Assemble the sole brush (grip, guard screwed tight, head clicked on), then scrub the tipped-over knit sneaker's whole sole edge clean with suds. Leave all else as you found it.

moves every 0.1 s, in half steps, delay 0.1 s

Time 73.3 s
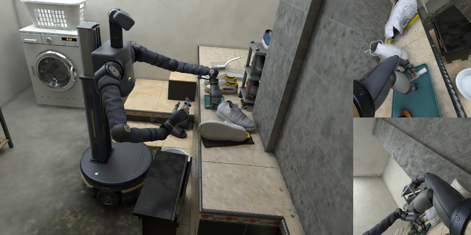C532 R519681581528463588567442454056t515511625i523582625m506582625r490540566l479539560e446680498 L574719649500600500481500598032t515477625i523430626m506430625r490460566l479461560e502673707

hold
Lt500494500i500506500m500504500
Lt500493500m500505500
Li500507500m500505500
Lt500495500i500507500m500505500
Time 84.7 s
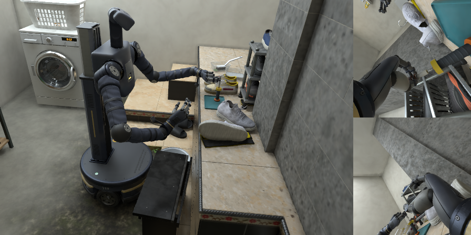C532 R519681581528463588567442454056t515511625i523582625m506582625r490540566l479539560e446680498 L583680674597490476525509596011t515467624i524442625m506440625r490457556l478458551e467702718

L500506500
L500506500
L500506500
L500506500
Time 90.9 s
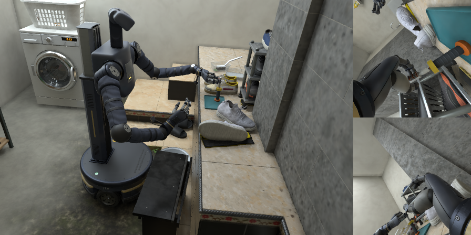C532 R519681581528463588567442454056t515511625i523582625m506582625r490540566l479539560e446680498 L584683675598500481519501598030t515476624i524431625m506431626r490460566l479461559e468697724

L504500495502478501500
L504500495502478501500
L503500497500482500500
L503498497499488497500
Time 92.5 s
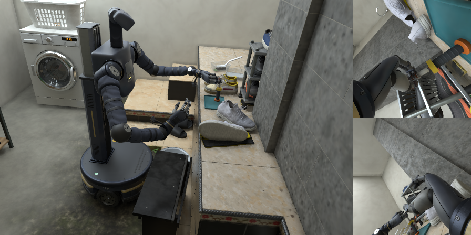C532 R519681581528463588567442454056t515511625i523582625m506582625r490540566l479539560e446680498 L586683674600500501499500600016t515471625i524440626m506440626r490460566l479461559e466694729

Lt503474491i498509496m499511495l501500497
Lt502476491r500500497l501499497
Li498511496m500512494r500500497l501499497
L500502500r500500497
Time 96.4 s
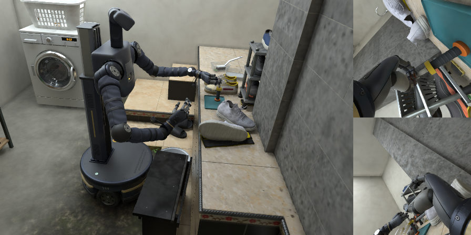C532 R519681581528463588567442454056t515511625i523582625m506582625r490540566l479539560e446680498 L586684674600501501499500600012t513467624i524440625m507440626r490457556l478458551e466694729

L500468500
L500472500
L498480499
L498488499t505470487
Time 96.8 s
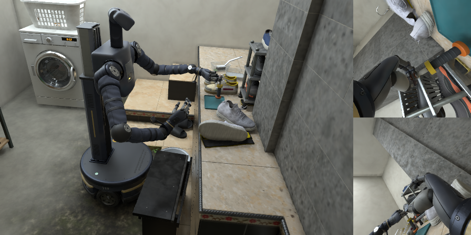C532 R519680581528463588567442454056t515511625i523582625m506582625r490540566l479539560e446680498 L586678674600500501499500600012t512467624i523440626m504440626r490457556l478458551e467692730

hold
hold
hold
Lt504470487i498515494m501516492
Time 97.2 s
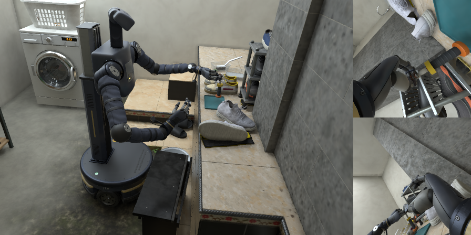C532 R519680581528463588567442454056t515511625i523582625m506582625r490540566l479539560e446680498 L586677674600500501499500600012t512467624i523440626m504440626r490457556l478458551e468691730

hold
hold
L500500500
hold
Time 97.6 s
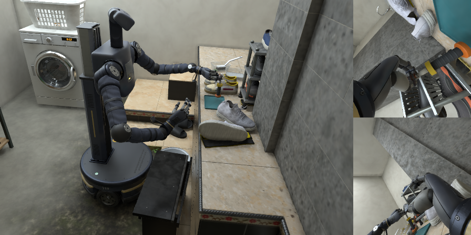C532 R519680581528463588567442454056t515511625i523582625m506582625r490540566l479539560e446680498 L586677674600500501499500600012t512467624i524440625m505440626r490457556l478458551e468691730

Lt503470487i497514494
hold
Rt504502500i500503500m500501500
Rt530519498i501516499m500512502r500499505l500500501
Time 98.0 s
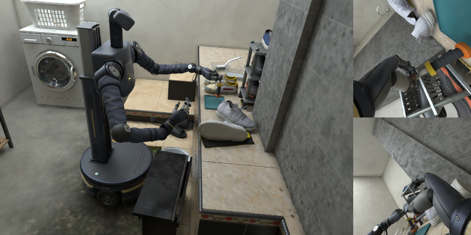C532 R519681581528463588567442454056t515511625i523582625m506582625r490540566l479539560e446680498 L586677674600500501499500600012t511467624i524441625m505440626r490457556l478458551e468691730

Rt551542486i502536491m500537499r498509535l500500514
Rt548562468i502547481m499557486r494552554l492522540
Rt518570455i502541475m498551480r492596530l482564537
Rt490555461i501524481m498529483r495589500l481577513
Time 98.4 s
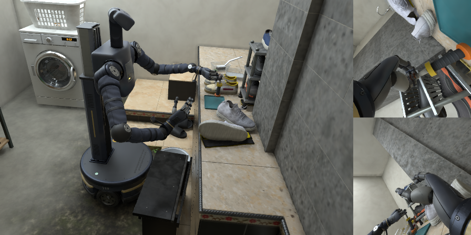C532 R519681581528463588567442454055t566549613i525618617m506619624r488550604l479540579e446680498 L586677674600500501499500600012t510467624i524441625m505440626r490457556l478458551e468691730

Rt482531479m499512490l487560485 Lt505471488i498513495
Rt488510494i500505495m500507492r500514490l497524486
Rt494503500r499509491l500510491
Rt497501500
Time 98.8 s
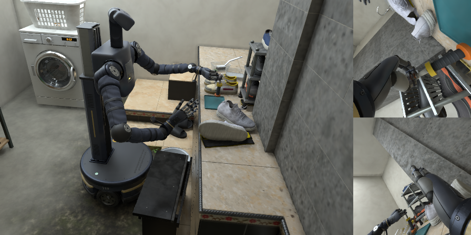C532 R519680581528463588567442454028t558603575i526642598m505650605r483638604l459619589e446680498 L586677674600500501499500600012t510467624i524441625m505440626r490457556l478458551e468691730

hold
R499500502499500502500l500501498 L496494501
R500500506499498504500l500501498 L489486501i498512496
R502498513498496506500l500500499 L476474497
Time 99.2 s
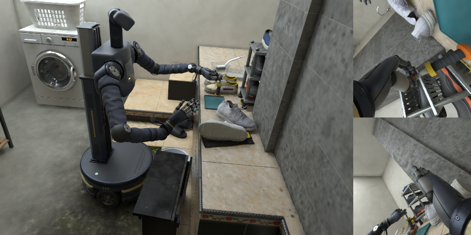C532 R519681581528463588567442454030t555604575i526644596m505653602r482645597l460623585e446680498 L586676674600500501499500600012t510467624i524441625m505440626r490457556l478458551e468691731

R504496520498494512500 L461460485500502500500
R504496526497492516500l500499501 L452456466500514500500
R504496526497492516500 L451466443499534502500e504472522
R504496528497492516500 L453478424499546502500
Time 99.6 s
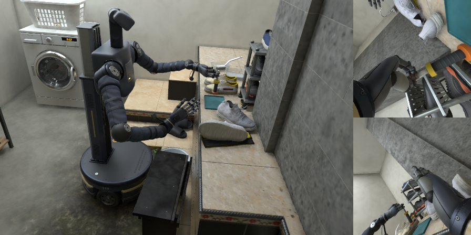C532 R520680585527467590574447458030t555604575i526644597m505653602r482645597l460623585e446680498 L578669671600501497503500600012t511467624i525441625m505440626r490457556l478458551e465689734

R504498528497492516500 L454484412500550500500
R502498528497492516500 L451486409500550500500
R502498528496492518500 L447486414499550502500
R501496530496492518500 L445486422499552502500
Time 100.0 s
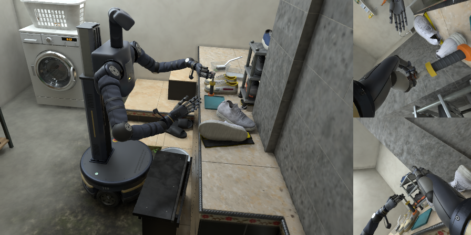C532 R521680592525472593582456464030t555604575i526644597m505653602r482645597l460622585e447679498 L568665651593501463537500593012t511467624i525441625m505440626r490457556l478458551e470690731

R501496530497492516500 L442486431497552501500
R502498528497492516500 L440486439497550501500
R500498527496492518500e511492499 L436486444500550500500e532498472
R499498529496492518500 L433486452500550500500e531494476
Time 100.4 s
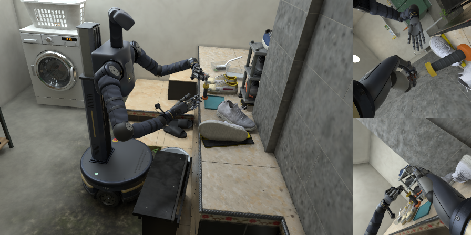C532 R521680598523477595589466470030t555604575i526644597m505653602r482645597l460622585e448678498 L554662635572502431569502572012t511467624i525441625m505440626r490457556l478458551e476692723

R499498529496492518500 L432486462499550502500
R499498529497492516500 L434488471499550502500
R497498529497492516500 L436488476499550502500
R498498527497492516500 L439486481499548502500t505471488i497511496m500518491
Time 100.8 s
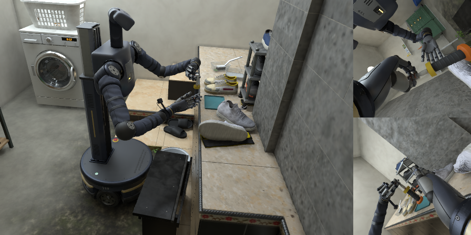C532 R521679605519482596595478477030t555604575i526644597m505653602r482645597l460622585e451677499 L538660625542502409591502542012t511467624i525441625m505440626r490457556l478458551e483691717

R498498527497492516500 L440486485500546500500
R497498522496494513500 L449490490500540500500
R497498516497496510500 L464492493502528501500t505471488m497519490e517490485
R498500508498498506500 L480494496502516501500e513492493
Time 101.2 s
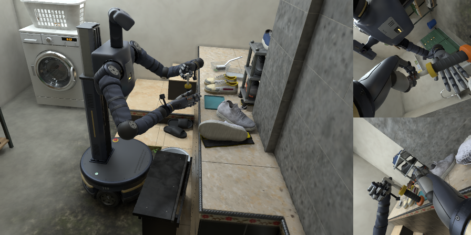C532 R520679611516486598598489483030t555604575i526644597m505653602r482645597l460622585e453677500 L524657621509501400600502509011t511467624i525441625m509440626r490457556l478458551e488690710

R499500504 Lt505471488i497510496m495520489e505498497
hold
Li498509496m494521488
hold
